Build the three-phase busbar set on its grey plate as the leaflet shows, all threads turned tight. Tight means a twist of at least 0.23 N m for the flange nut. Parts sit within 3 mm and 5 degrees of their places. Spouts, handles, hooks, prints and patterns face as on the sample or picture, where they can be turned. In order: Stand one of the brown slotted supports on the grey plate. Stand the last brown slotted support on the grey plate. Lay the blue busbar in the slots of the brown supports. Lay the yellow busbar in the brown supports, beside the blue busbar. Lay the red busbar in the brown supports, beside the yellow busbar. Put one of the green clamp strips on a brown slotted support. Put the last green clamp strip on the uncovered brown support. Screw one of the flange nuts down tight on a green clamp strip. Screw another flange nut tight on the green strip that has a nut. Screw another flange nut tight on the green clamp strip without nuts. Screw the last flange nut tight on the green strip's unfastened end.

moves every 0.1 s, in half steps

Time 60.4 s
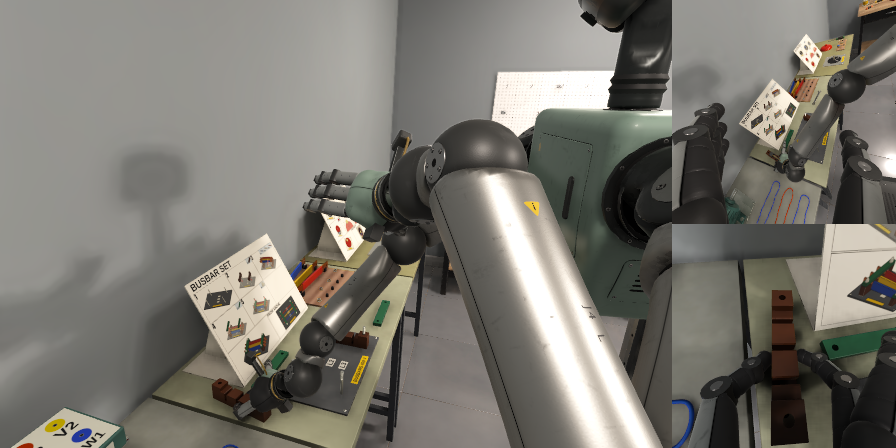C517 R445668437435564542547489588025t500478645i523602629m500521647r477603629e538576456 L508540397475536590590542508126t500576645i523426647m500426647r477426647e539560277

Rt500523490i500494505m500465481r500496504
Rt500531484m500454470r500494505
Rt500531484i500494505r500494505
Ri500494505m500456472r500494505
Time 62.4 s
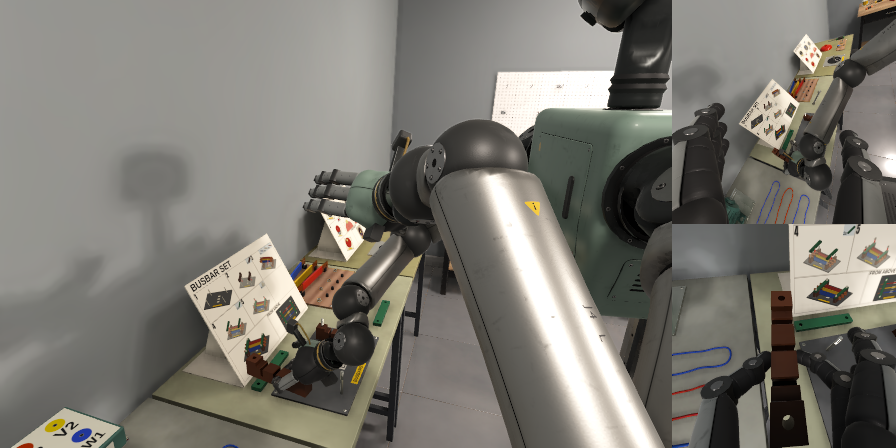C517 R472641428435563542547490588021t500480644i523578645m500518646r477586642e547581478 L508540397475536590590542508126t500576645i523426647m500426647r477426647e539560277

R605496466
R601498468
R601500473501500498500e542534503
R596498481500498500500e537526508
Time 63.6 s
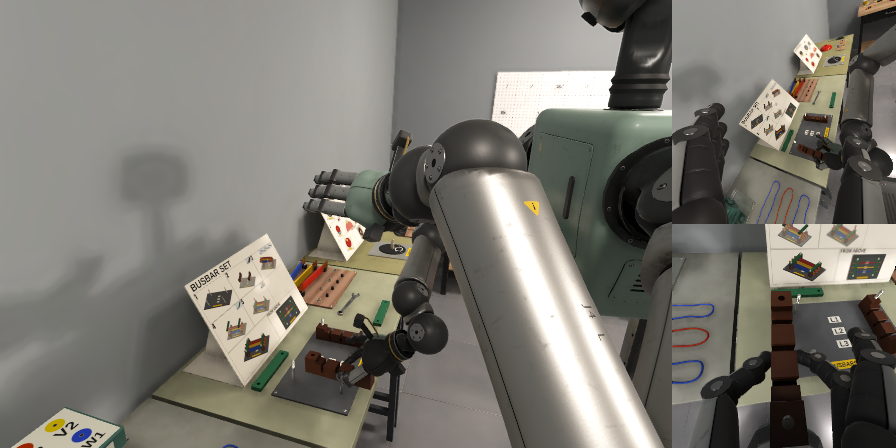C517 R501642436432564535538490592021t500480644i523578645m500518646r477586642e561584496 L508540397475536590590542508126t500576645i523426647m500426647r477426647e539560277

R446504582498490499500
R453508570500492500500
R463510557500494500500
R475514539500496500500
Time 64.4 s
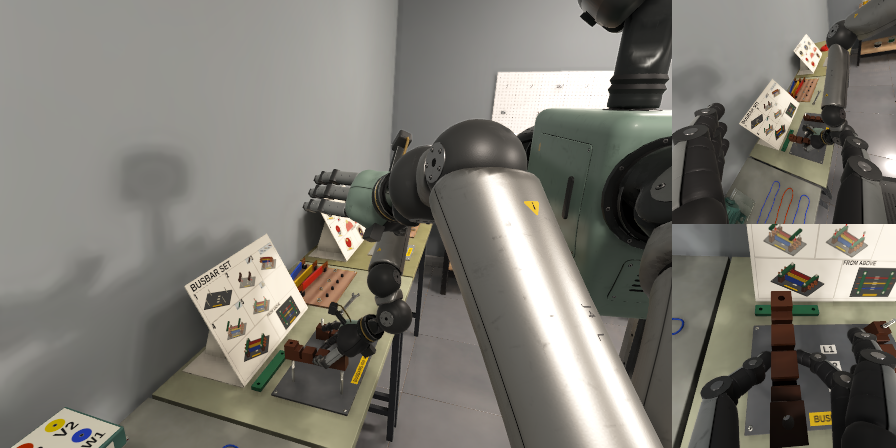C517 R489647454429564530531491595021t500480644i523578645m500518646r477586642e545558504 L508540397475536590590542508126t500576645i523426647m500426647r477426647e539560277

R503498502
hold
hold
hold
R503500499
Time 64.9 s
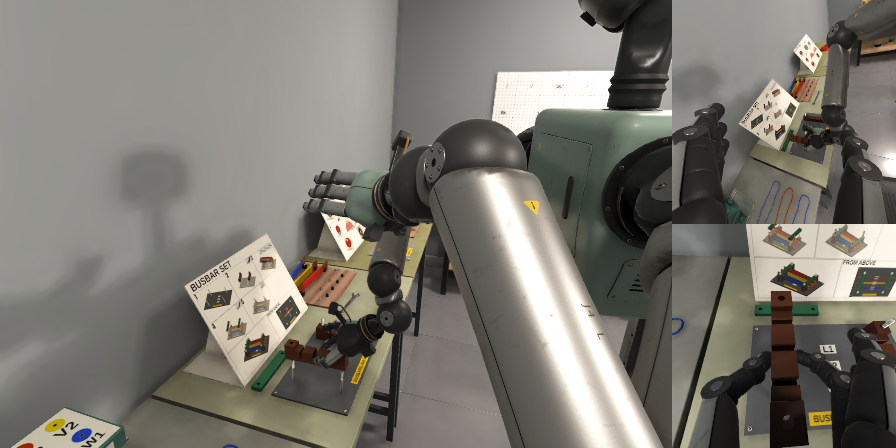C517 R489647454430564530531491595021t500480644i523578645m500518646r477586642e545558504 L508540397475537590590542508126t500576645i523426647m500426647r477426647e539560277

R504504498501500503500
R504508498500500504500
R503510499500500504500
R502508501
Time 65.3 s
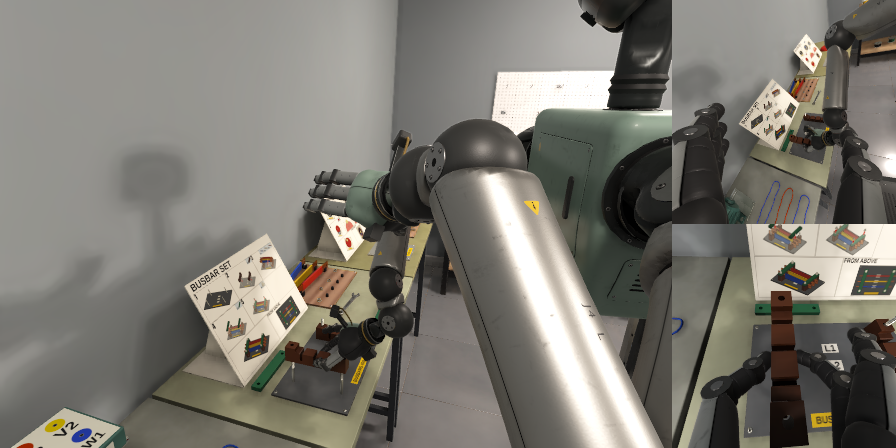C517 R489649453428563530531491595021t500480644i523578645m500518646r477586642e542557501 L508540397475537590590542508126t500576645i523426647m500426647r477426647e539560277

R502506501
R503506502
R504506500
R504508500
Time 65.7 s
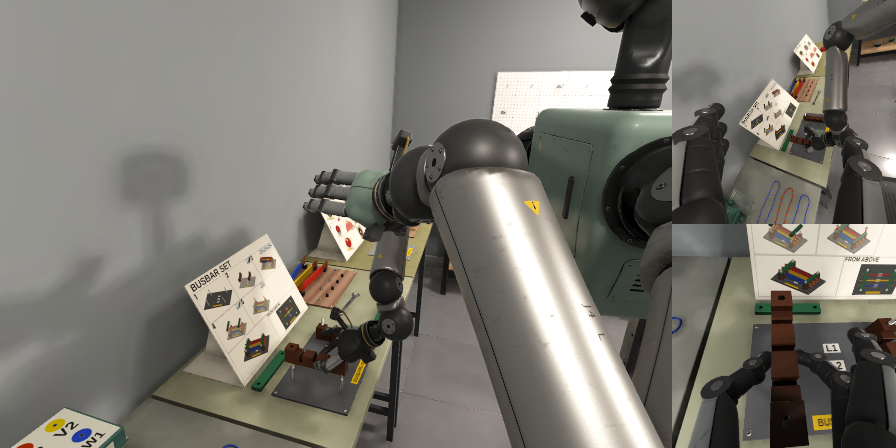C517 R489650453428562530531491595021t500480644i523578645m500518646r477586642e541557500 L508540397475536590590542508126t500576645i523426647m500426647r477426647e539560277

R503498499
hold
hold
hold
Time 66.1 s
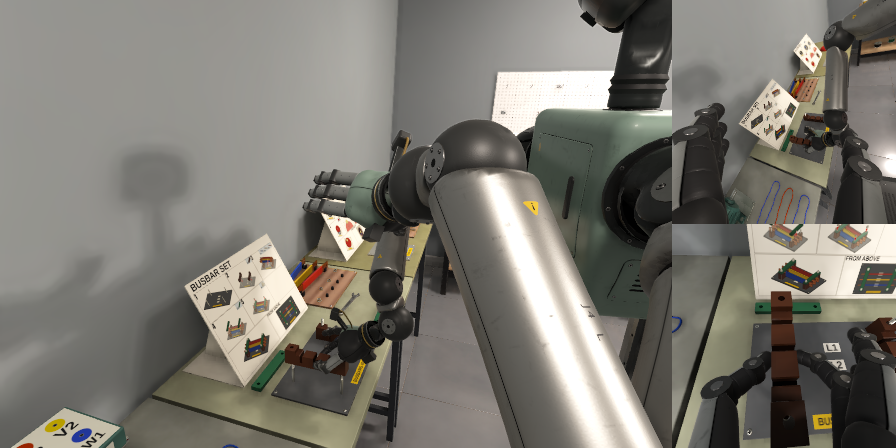C517 R489650453428563530531491595021t500480644i523578645m500518646r477586642e542557500 L508540397475537590590542508126t500576645i523426647m500426647r477426647e539560277

hold
hold
R503490502
R503484502
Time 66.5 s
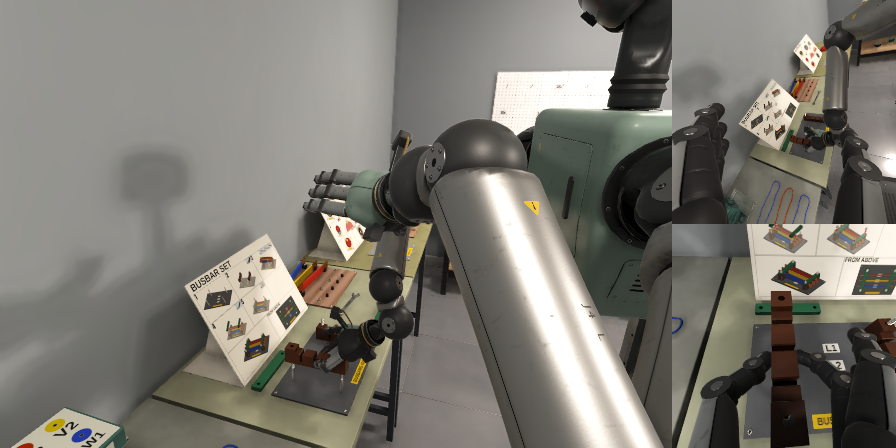C517 R489649453428563530531491595021t500480644i523578645m500518646r477586642e542557501 L508540397475536590590542508126t500576645i523426647m500426647r477426647e539560277

hold
hold
hold
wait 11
R503500499
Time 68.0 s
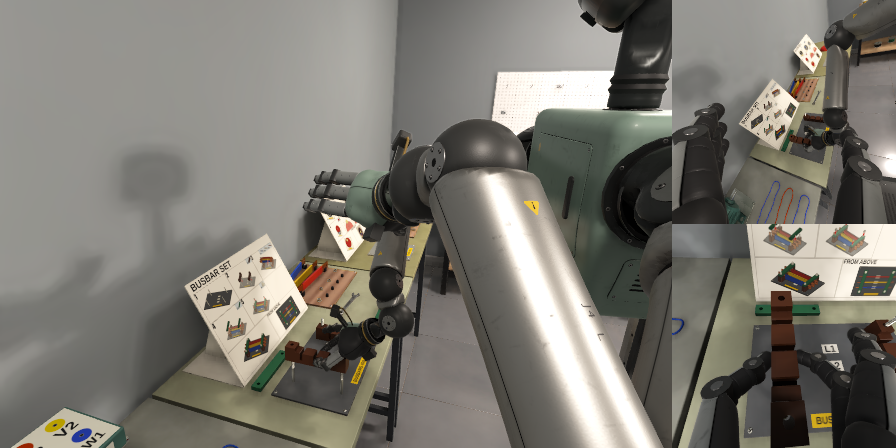C517 R489648453428563530531491595021t500480644i523578645m500518646r477586642e543557502 L508540397475536590590542508126t500576645i523426647m500426647r477426647e539560277

R501502498
R501504498
R501504498
R503506499
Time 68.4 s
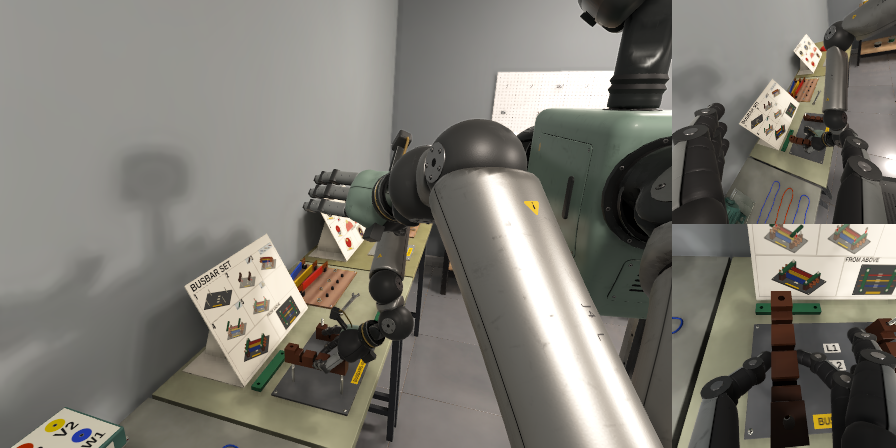C517 R489650453428563530531491595021t500480644i523578645m500518646r477586642e542557501 L508540397475536590590542508126t500576645i523426647m500426647r477426647e539560277

R502506501
R502506501
R502498501
R502496501
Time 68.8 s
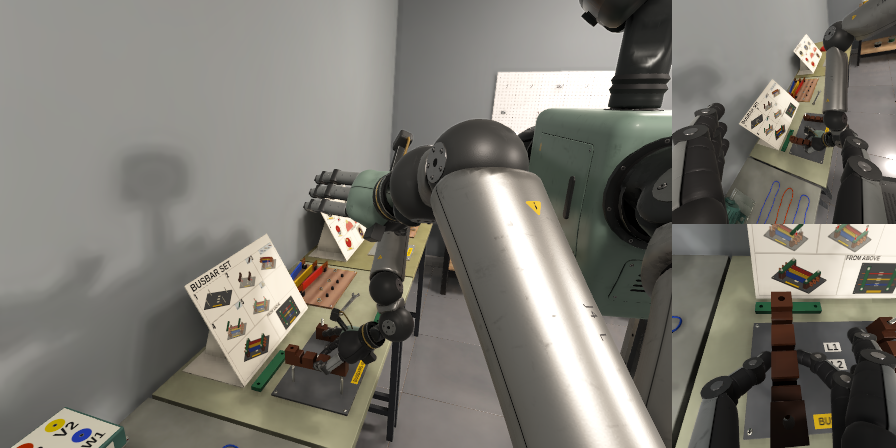C517 R489650453428563530531491595021t500480644i523578645m500518646r477586642e541557500 L508540397475536590590542508126t500576645i523426647m500426647r477426647e539560277

hold
hold
hold
hold
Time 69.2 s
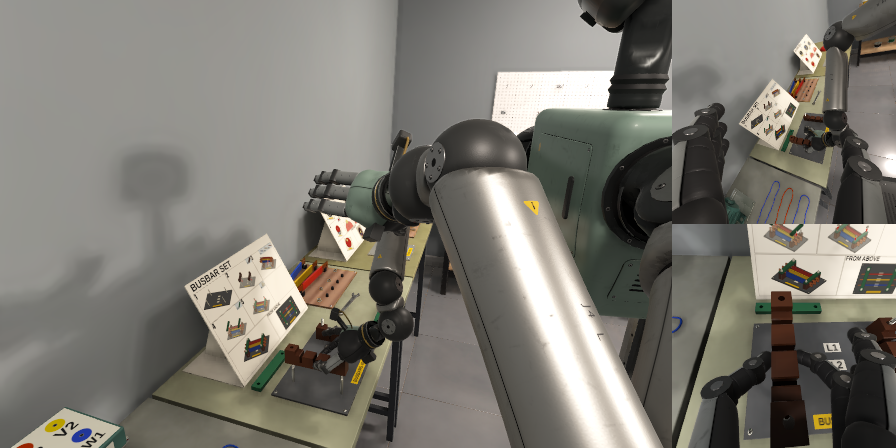C517 R489650453428563530531491595021t500480644i523578645m500518646r477586642e542557500 L508540397475536590590542508126t500576645i523426647m500426647r477426647e539560277

R503492499
R502486501
R502488501
hold
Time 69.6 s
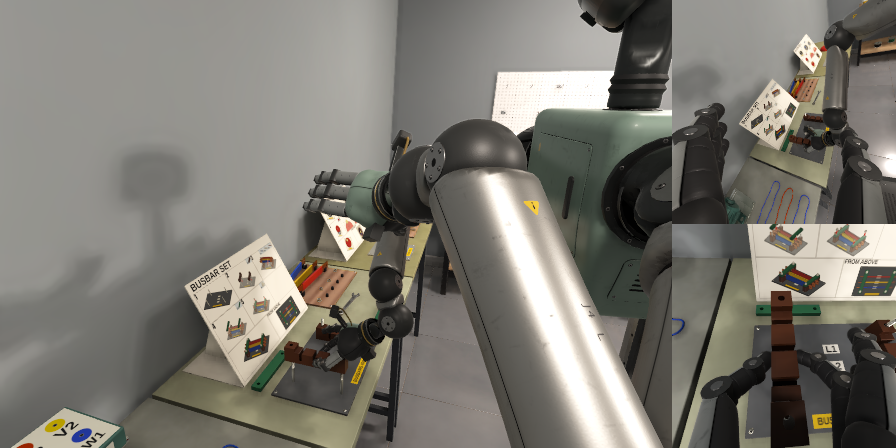C517 R489648453428563530531491595021t500480644i523578645m500518646r477586642e542557501 L508540397475536590590542508126t500576645i523426647m500426647r477426647e539560277

hold
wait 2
R503498499502502501500
R505500499
R505504499
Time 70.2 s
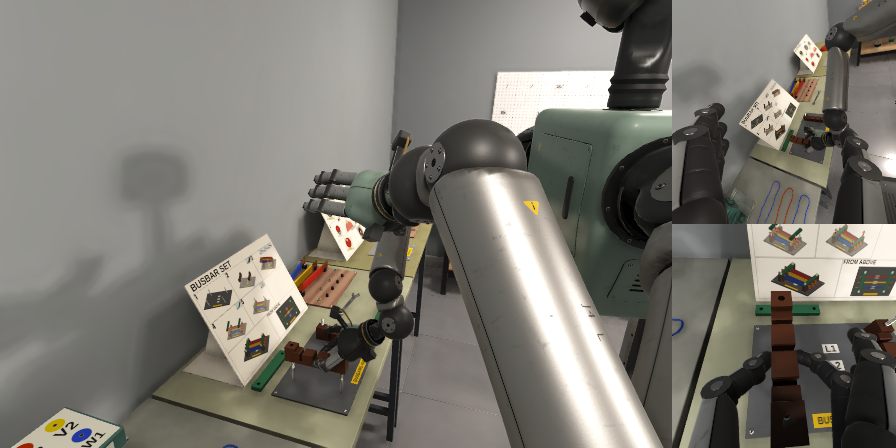C517 R489649453428562531532491594021t500480644i523578645m500518646r477586642e543559501 L508540397475536590590542508126t500576645i523426647m500426647r477426647e539560277

R503506499
R502506501
R502506501
R503506499
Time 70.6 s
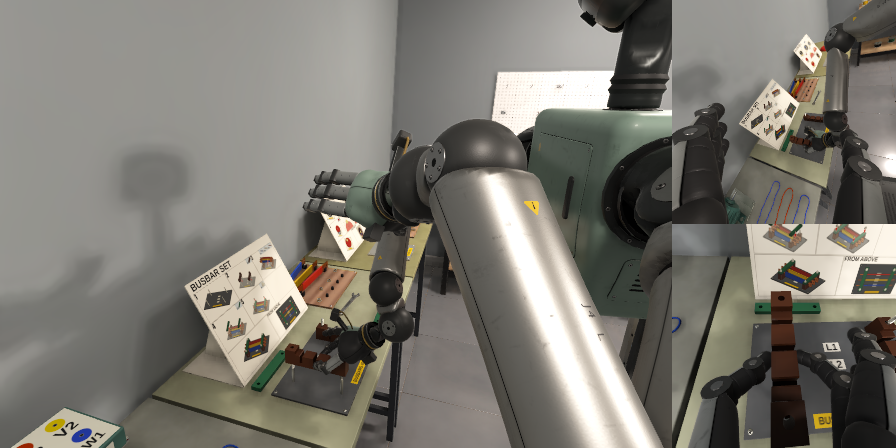C517 R489651453428562531532491594021t500480644i523578645m500518646r477586642e542559500 L508540397475536590590542508126t500576645i523426647m500426647r477426647e539560277

R503506499
R503504499
hold
hold
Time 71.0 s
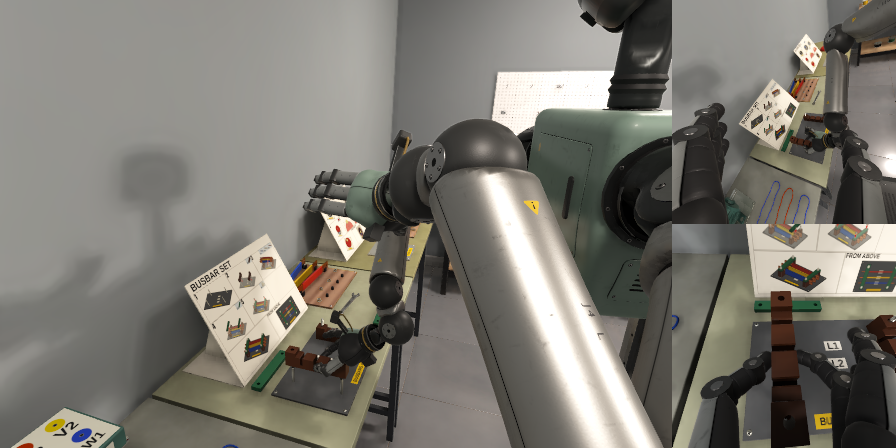C517 R489652453428562531532491594021t500480644i523578645m500518646r477586642e542559499 L508540398475537590590542508126t500576645i523426647m500426647r477426647e539560277

hold
R503516499
R503534499
R500546500
R500548500
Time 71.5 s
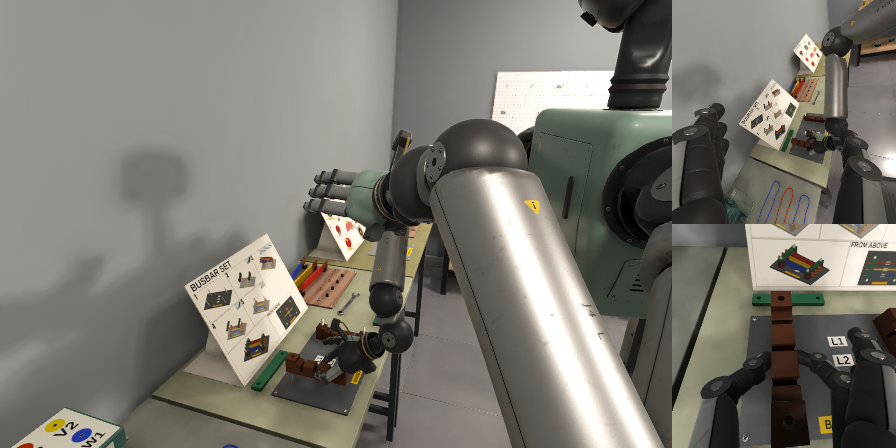C517 R489659453428562531532491594021t500480644i523578645m500519646r477586642e539559494 L508540397475537590590542508126t500576645i523426647m500426647r477426647e539560277

R501538498
R503528499
R503516499
R503510499t500523490m500465482
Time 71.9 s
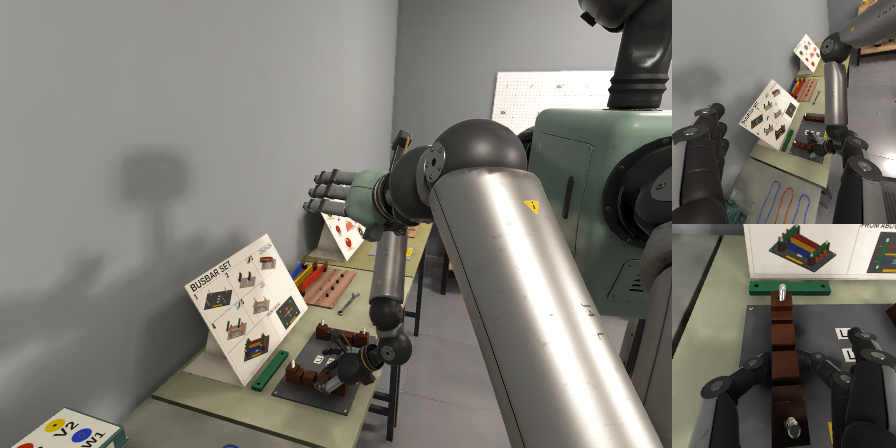C517 R489666453428562531532491594021t500480644i523578645m500519646r477586642e537561489 L508540398475537590590542508126t500576645i523426647m500426647r477426647e539560277

Rt500508497m500487496
Rt500499500m500500501
Rm500500499
Rt500499500m500500499
